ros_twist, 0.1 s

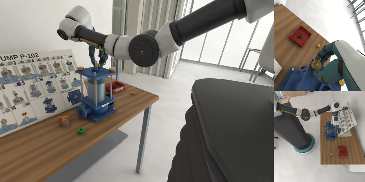R 535 -455 230, 0 1 -100, -37 -93 -1, 18, tips 13 32 124, 23 67 125, 6 62 124, -10 43 56, -22 42 51. Base. Camera 211 210 435, 16 -90 -42, -97 -22 10

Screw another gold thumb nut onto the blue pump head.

twist: {linear: {x: 0.000, y: -0.005, z: 0.001}, angular: {x: -0.02, y: -0.05, z: 0.05}}
gripper: {position: 0.003}
thumb: {thumb_x: -0.035, thumb_y: -0.101, thumb_z: 0.048}
index: {index_x: 0.011, index_y: 0.029, index_z: 0.003}
middle: {middle_x: 0.000, middle_y: 0.038, middle_z: 0.017}
ring: {ring_x: 0.000, ring_y: 0.000, ring_z: 0.000}
little: {little_x: 0.000, little_y: 0.000, little_z: 0.000}
cmd_vel: {linear: {x: 0.000, y: 0.000}, angular: {z: 0.00}}
